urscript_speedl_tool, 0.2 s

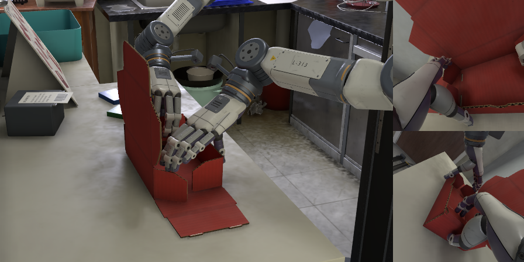R -70 482 1136, -10 94 -32, 33 -27 -90, 47, tips 15 16 125, 23 80 126, 6 77 125, -10 41 62, -22 40 56. L 3 484 981, -13 99 -6, 75 14 64, 96, tips 12 8 124, 21 -130 107, 3 -131 109, -13 -131 105, -31 -125 83. Base. Camera 1311, 0 39 92, 100 0 0

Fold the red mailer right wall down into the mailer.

speedl(in_tool([0.000, 0.000, 0.000, 0.00, 0.00, 0.00]), a=5) # right
rq_move(131) # right
set_thumb([0.000, 0.000, 0.000]) # right
set_index([0.000, 0.000, 0.000]) # right
set_middle([0.000, 0.000, 0.000]) # right
set_ring([0.000, 0.000, 0.000]) # right
set_little([0.000, 0.000, 0.000]) # right
speedl(in_tool([0.006, 0.001, 0.002, 0.02, 0.00, -0.07]), a=5) # left
rq_move(0) # left
set_thumb([0.000, 0.000, 0.000]) # left
set_index([0.000, 0.000, 0.000]) # left
set_middle([0.000, 0.000, 0.000]) # left
set_ring([0.000, 0.000, 0.000]) # left
set_little([0.000, 0.000, 0.000]) # left
set_base([0.000, 0.000, 0.00])
